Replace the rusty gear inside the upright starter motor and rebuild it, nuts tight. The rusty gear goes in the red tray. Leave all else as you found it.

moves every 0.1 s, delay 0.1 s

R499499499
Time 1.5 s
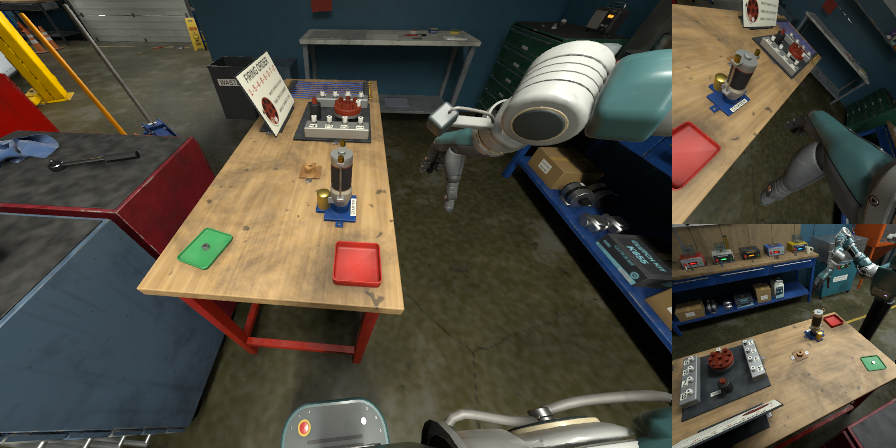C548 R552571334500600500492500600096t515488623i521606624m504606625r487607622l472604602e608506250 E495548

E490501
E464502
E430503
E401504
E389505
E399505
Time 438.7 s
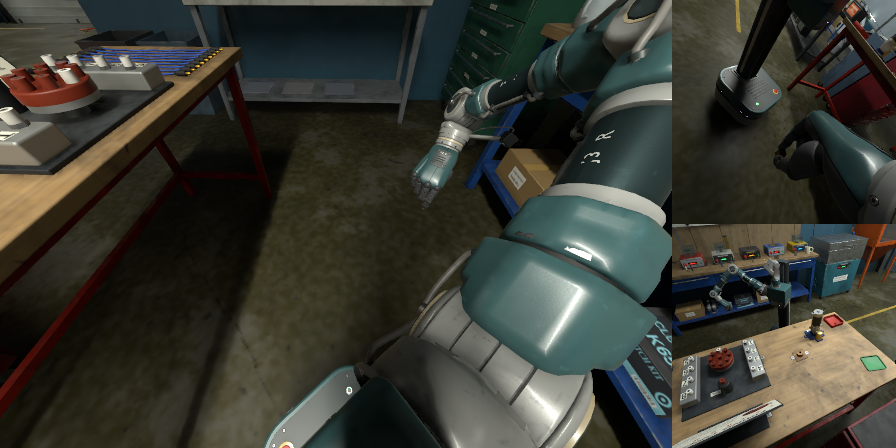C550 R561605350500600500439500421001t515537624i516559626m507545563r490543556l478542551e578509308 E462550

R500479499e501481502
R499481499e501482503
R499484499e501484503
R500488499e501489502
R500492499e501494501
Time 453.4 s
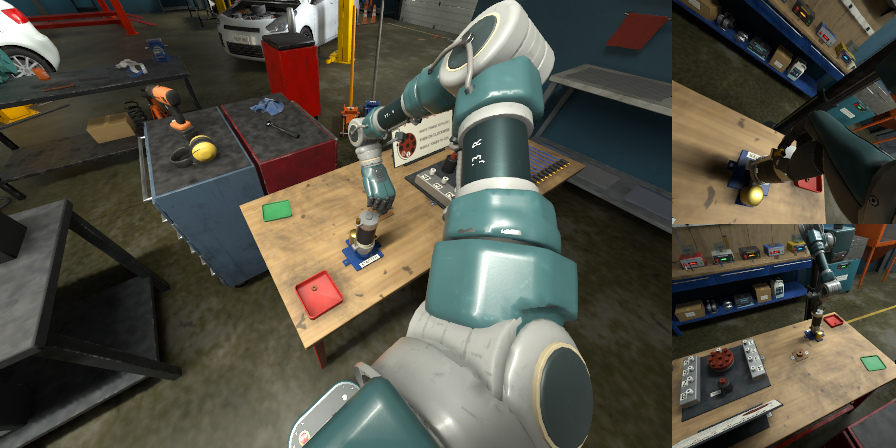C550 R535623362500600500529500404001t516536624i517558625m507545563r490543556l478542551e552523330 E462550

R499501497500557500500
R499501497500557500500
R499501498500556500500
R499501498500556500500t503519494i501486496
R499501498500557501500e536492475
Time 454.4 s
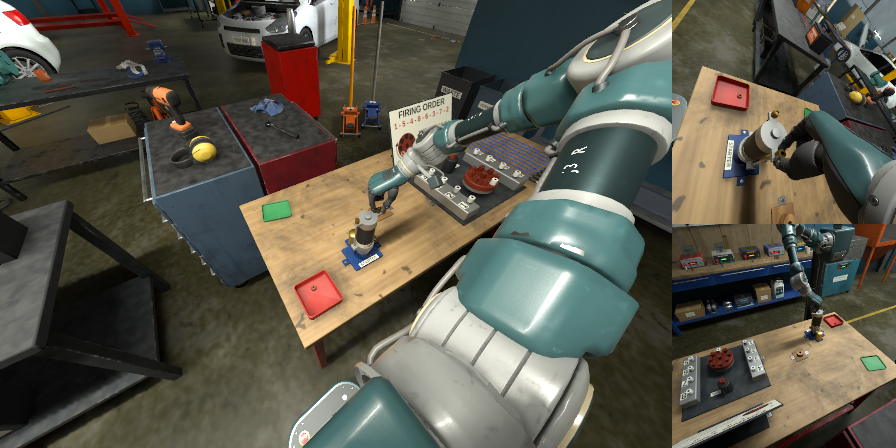C550 R533624362500600499400500505001t515536625i516558626m507545563r490543556l478542551e580517312 E462550

R500502499501557500500
R500502500501556500500
R501502499500556500500
R501502500500556500500
R501502499500557500500e501514509
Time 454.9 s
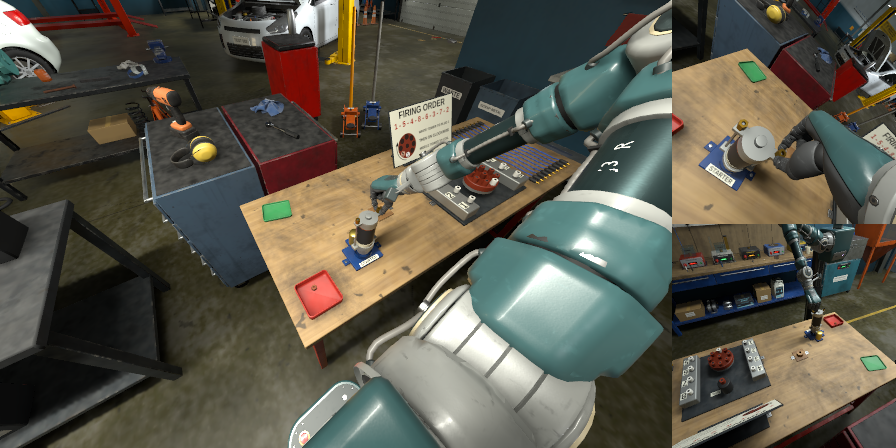C550 R533623362499600500446499584001t515536625i516558626m507545563r490543556l478542551e584511305 E462550

R501502499500557499500
R501503499499556499500
R501503499499556500500e496536526
R502502498500556500500e486531529
R502502498500556500500e473519530
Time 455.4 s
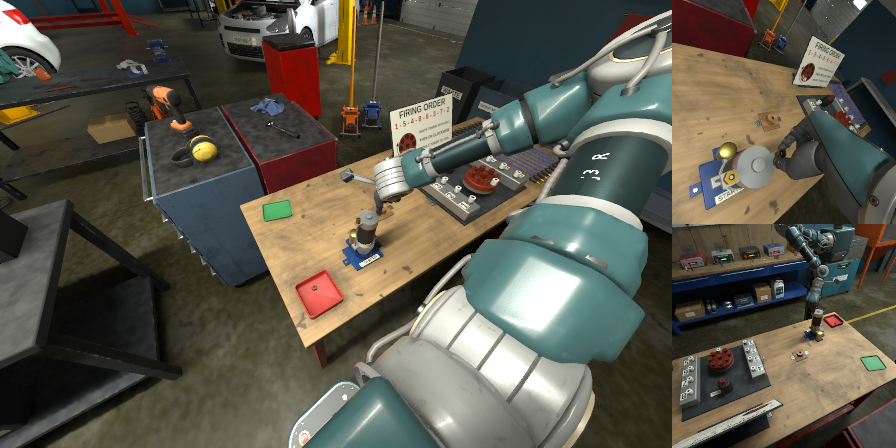C550 R534623363499600501538500592001t515536625i516558626m507545563r490543556l478542551e584522313 E462550

R501503498499556499500
R501502497499553500500
R501502497499536500500
hold
hold
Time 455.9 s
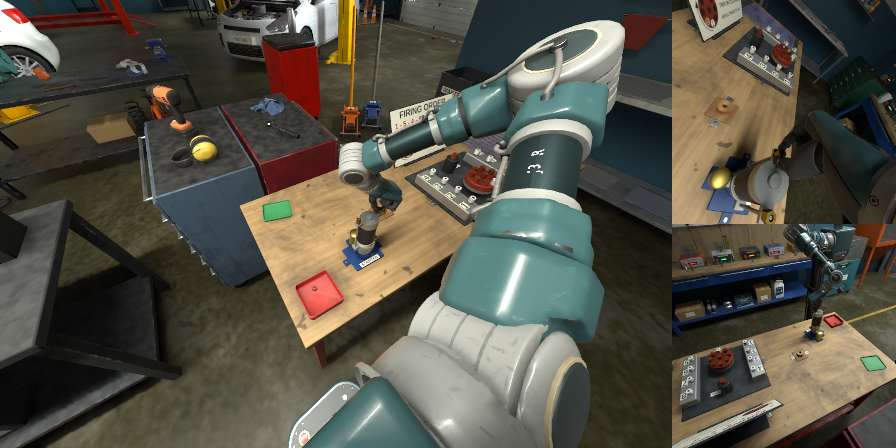C550 R536622362500600501595500531000t515536625i516558626m507545563r490543556l478542551e571526324 E462550

hold
hold
Re493495501
Re485485501
R501502497e477478501
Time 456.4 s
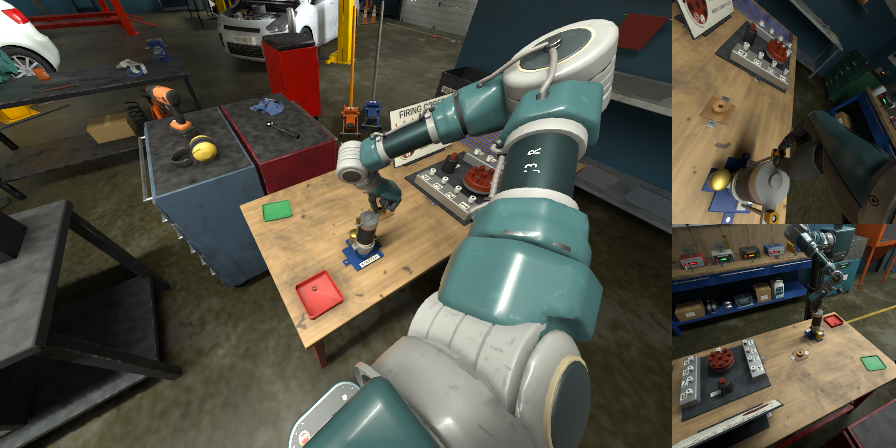C550 R535622362500600501596500529001t516536625i516558626m507545563r490543556l478542551e569525324 E462550

Re473476501
Re471476500
Re473481500
hold
hold
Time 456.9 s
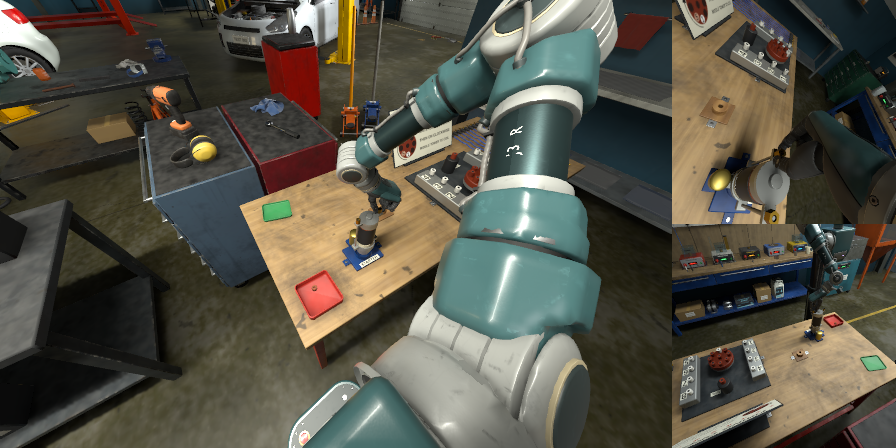C550 R535622362500600501596500529000t516536625i516559626m507545563r490543556l478542551e557513324 E462550

R502502497500501500500
hold
R501502497
Rt501517494i502487495
R501502497500499500500t500508498i501494498
R501502497500497500500t500499500i500501500e507506501
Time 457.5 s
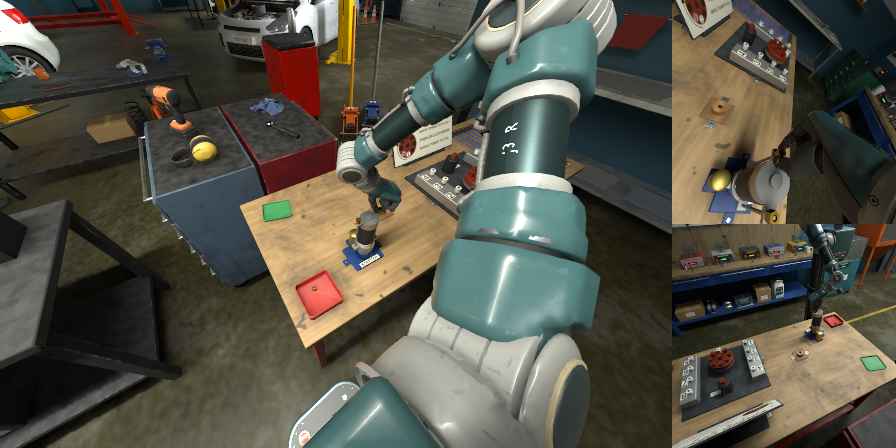C550 R535622362500600501596500528000t516536625i516559626m507545563r490543556l478542551e555512324 E462550

R502502497500482500500e521507496
R502502498500461500500t500498500i500501500
R501500499500446500500t500498500i500502500
R501500498500442499500t499497500i499504500e533492478
R500500499500441499500t498492499i499508499m500499505r500498504l500498504e530490476
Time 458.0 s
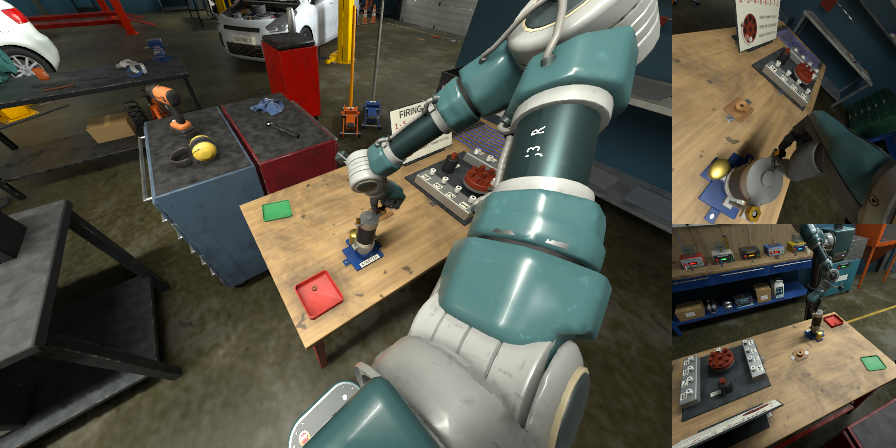C550 R535623362499600501574500567005t517533625i516561626m507545563r490543556l478542551e566513319 E462550

R499499499501441499500t497492498i499506499m500499504r500499504l500499503e527489475
R499499499501440500500t497492498i500503499m500499508r500498507l501498506
R499499498501441500500t499498500m500500504r500499504
R500499498500441500500t500501501m499501504r500500504l500500503
R499499498500441500500t501503501m499500502r500500502l500500502
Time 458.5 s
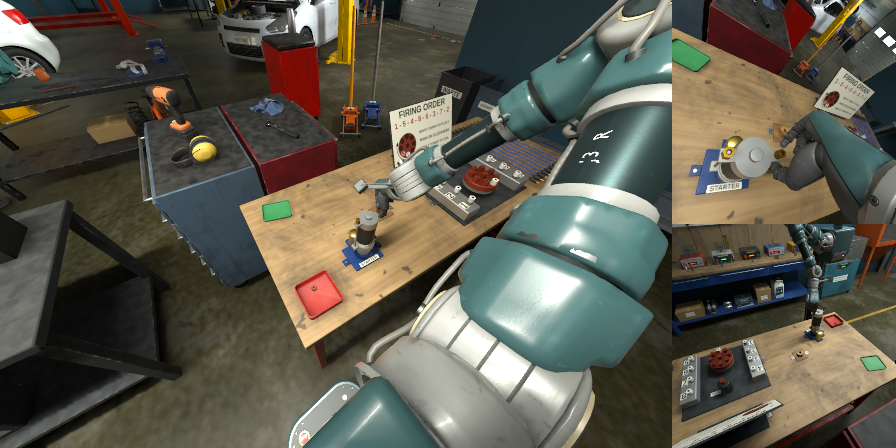C550 R534624362499600500482500598016t514524623i515567625m507543570r490541562l479540556e579509308 E462550

R500499499500441500500m500500502r500500502l500500502
R500499499500441500500t500501500m500500502l501499502e513521504
R500499499500441500500m500500502r500500502
R499499498500441500500m500500502r500499501
R499499498499442500500
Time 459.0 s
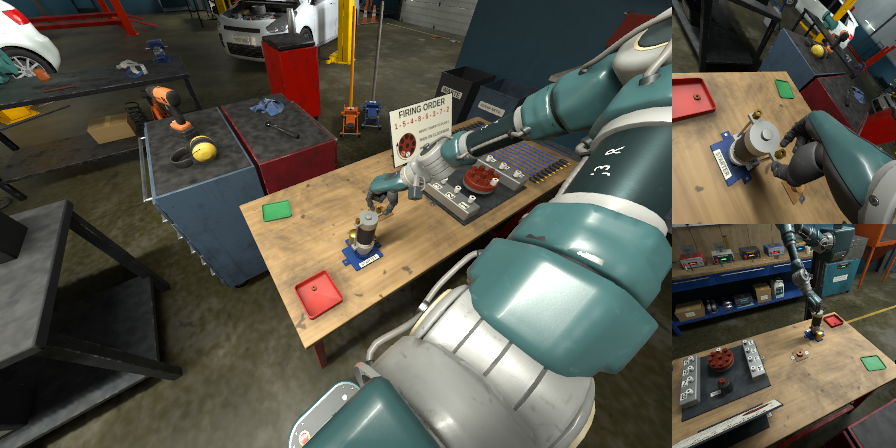C550 R533624362500600500407500536014t515527624i515567625m506544573r490541565l479539559e585516307 E462550

R499499498499442500500
R500499497499442500500
R500498497499443500500
R500498497499443500500
R498498497499443501500
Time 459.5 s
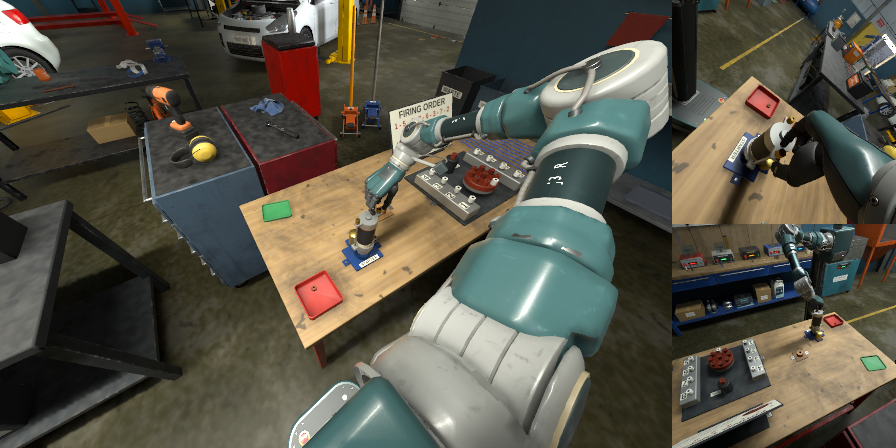C550 R534624362501600500419501441014t515527624i515567625m506543574r490540566l479539559e580530319 E462550

R498499496499442501500
R499499496499441500500
R500499497500441500500
R500499497500442500500
R500499497500442500500
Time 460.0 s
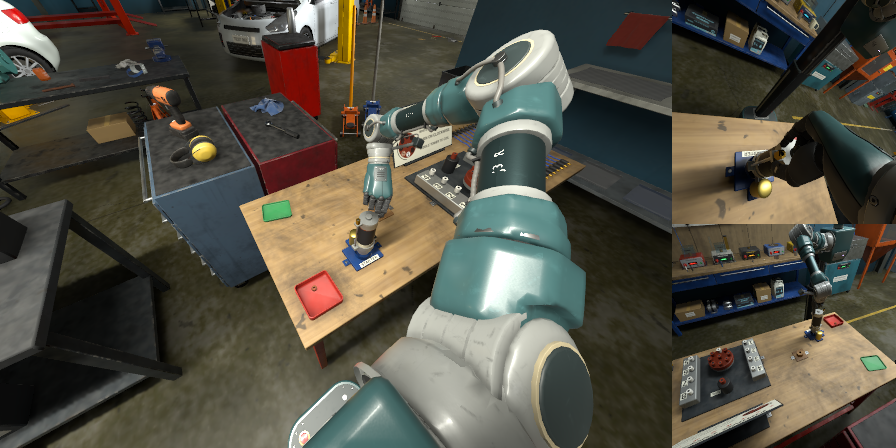C550 R535623362500600500506500400014t515527624i515567625m506543574r490540566l479539559e560529329 E462550

R501499497500442499500
R500498498500456500500
R500498499500478500500
hold
hold
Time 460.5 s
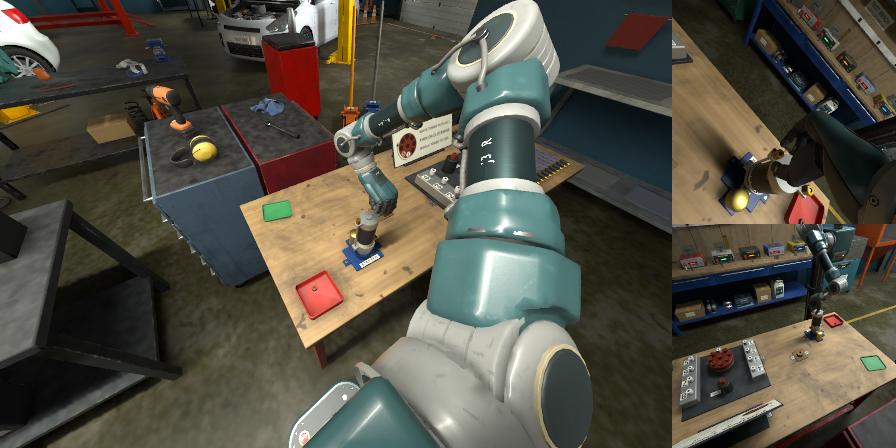C550 R535623362500600500576500435014t515527624i515567625m506543574r490540566l479539559e553523329 E462550

hold
Rt500504500i500498500
Rt500505500i500496500
R500499497500500500500t500505500
Rt500505500i500496500
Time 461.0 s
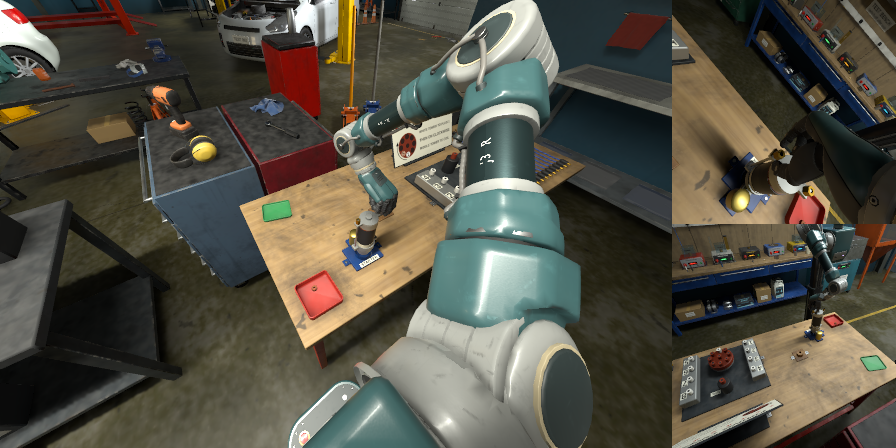C550 R535623362500600500576500435010t515529624i515566625m506543574r490540566l479539559e553523329 E462550

Rt500505500i500496500
Rt500499500i500496500
Rt500499499i501495500
Ri501495500
Ri501495500
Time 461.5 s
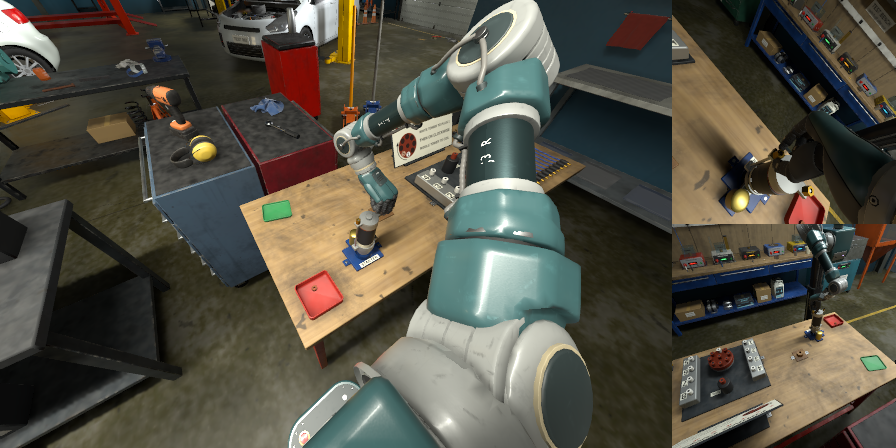C550 R535623362500600500576500435005t515531625i516560625m506544574r490540566l479539559e553523329 E462550

Ri500495500
Rt500502500i500498499
Rt501507498i501494497m500500499r500500499l500500499
Rt501512497i502490496m500500497r500500497l500500497
R499499499t501513496i502488495l501500497
